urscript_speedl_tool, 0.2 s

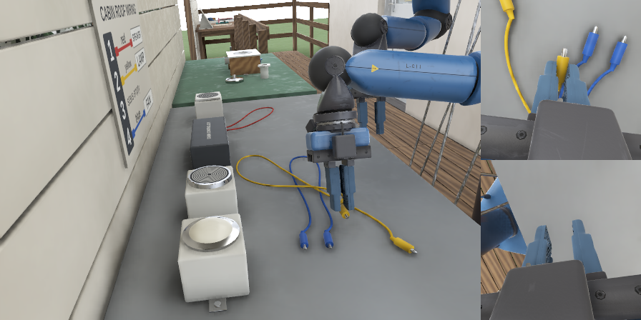R 279 305 818, -2 94 -34, -100 0 6, 26. L 146 333 551, 2 94 -35, -100 0 -7, 12. Base. Camera 383, -3 40 92, 100 8 0

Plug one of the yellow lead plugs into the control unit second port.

speedl(in_tool([0.000, 0.000, 0.000, 0.00, 0.00, 0.00]), a=5) # right
rq_move(184) # right
speedl(in_tool([-0.196, 0.098, -0.087, -0.38, 0.01, 1.08]), a=5) # left
rq_move(255) # left
set_base([0.000, 0.000, 0.00])
